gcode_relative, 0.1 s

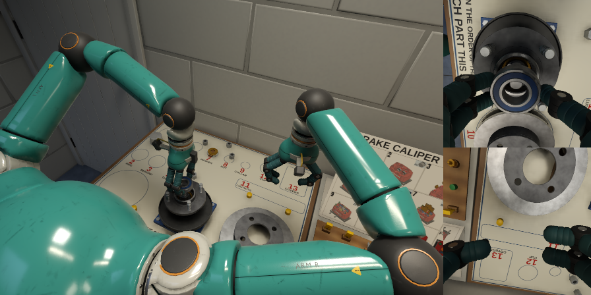R 417 -339 215, -1 0 -100, -26 97 0, 47, tips 0 -33 129, 12 31 130, -12 31 130. L 327 -72 164, 0 1 -100, 100 1 0, 43, tips 0 30 145, 12 -30 146, -12 -30 146. Base. Camera -42 -337 710, 68 29 -67, 43 -90 5

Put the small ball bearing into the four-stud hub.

T1 G91 G1 X0.0 Y0.0 Z0.0 A0.0 B0.0 C0.0 S47.1
T2 G91 G1 X0.4 Y0.1 Z-7.7 A0.0 B0.0 C0.0 S28.5
